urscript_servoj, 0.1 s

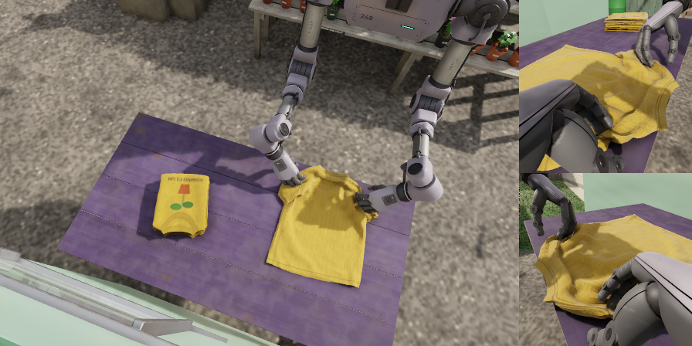R joints 9 0 94 43 -89 -24, 441 -119 28, -36 37 -86, 77 64 -4, 37, tips 15 21 124, 23 72 126, 5 73 125, -13 75 122, -34 74 110. L joints 9 2 94 45 -89 -24, 442 132 29, -36 -37 -86, -76 64 4, 37, tips 15 -20 124, 23 -73 125, 5 -73 125, -13 -75 122, -34 -74 109. Torso joints 510. Base. Camera 974 -103 1138, -39 -13 -91, -33 94 1
servoj([0.1499, 0.0002, 1.6383, 0.7519, -1.5527, -0.4252]) # right
rq_move(157) # right
set_thumb([0.015, 0.021, 0.124]) # right
set_index([0.023, 0.072, 0.126]) # right
set_middle([0.005, 0.073, 0.125]) # right
set_ring([-0.013, 0.075, 0.122]) # right
set_little([-0.034, 0.074, 0.110]) # right
servoj([0.1490, 0.0332, 1.6419, 0.7827, -1.5520, -0.4239]) # left
rq_move(156) # left
set_thumb([0.015, -0.020, 0.124]) # left
set_index([0.023, -0.073, 0.125]) # left
set_middle([0.005, -0.073, 0.125]) # left
set_ring([-0.013, -0.075, 0.122]) # left
set_little([-0.034, -0.074, 0.109]) # left
set_torso([0.510])
set_base([0.000, 0.000, 0.0000])

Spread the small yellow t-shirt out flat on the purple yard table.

servoj([0.1501, 0.0023, 1.6673, 0.7538, -1.5749, -0.4042]) # right
set_thumb([0.015, 0.020, 0.124]) # right
set_index([0.023, 0.073, 0.125]) # right
set_ring([-0.013, 0.073, 0.122]) # right
set_little([-0.033, 0.074, 0.109]) # right
servoj([0.1500, 0.0358, 1.6667, 0.7849, -1.5721, -0.4039]) # left
set_thumb([0.015, -0.020, 0.125]) # left
set_index([0.022, -0.072, 0.125]) # left
set_ring([-0.013, -0.072, 0.122]) # left
